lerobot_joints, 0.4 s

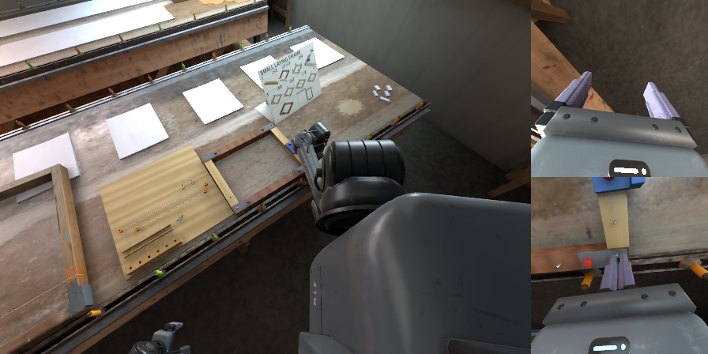R joints -10 6 72 91 71 -102 82, 23 -628 845, 0 0 -100, -70 -71 0, 5. L joints 9 -2 -15 77 -7 -86 22, 464 128 783, 0 0 -100, 0 100 0, 94. Torso joints 537. Base. Head -83 60. Camera 168 -66 1654, 6 -49 -87, -99 -12 0
{"right_j1.pos": -9.7, "right_j2.pos": 5.9, "right_j3.pos": 71.6, "right_j4.pos": 91.4, "right_j5.pos": 71.1, "right_j6.pos": -101.8, "right_j7.pos": 82.5, "right_grip.pos": 6, "left_j1.pos": 8.5, "left_j2.pos": -1.7, "left_j3.pos": -14.7, "left_j4.pos": 77.1, "left_j5.pos": -7.0, "left_j6.pos": -85.8, "left_j7.pos": 21.9, "left_grip.pos": 100, "t1.pos": 537.2, "forward.pos": 0.0, "left.pos": 0.0, "turn_left.pos": 0.0, "pan.pos": -83.1, "tilt.pos": 60.2}

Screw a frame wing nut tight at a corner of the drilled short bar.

{"right_j1.pos": -9.7, "right_j2.pos": 6.0, "right_j3.pos": 71.6, "right_j4.pos": 91.3, "right_j5.pos": 71.3, "right_j6.pos": -101.9, "right_j7.pos": 82.8, "right_grip.pos": 22, "left_j1.pos": 8.6, "left_j2.pos": -1.7, "left_j3.pos": -14.7, "left_j4.pos": 77.1, "left_j5.pos": -7.0, "left_j6.pos": -85.8, "left_j7.pos": 21.8, "left_grip.pos": 100, "t1.pos": 537.2, "forward.pos": 0.0, "left.pos": 0.0, "turn_left.pos": 0.0, "pan.pos": -83.1, "tilt.pos": 60.3}
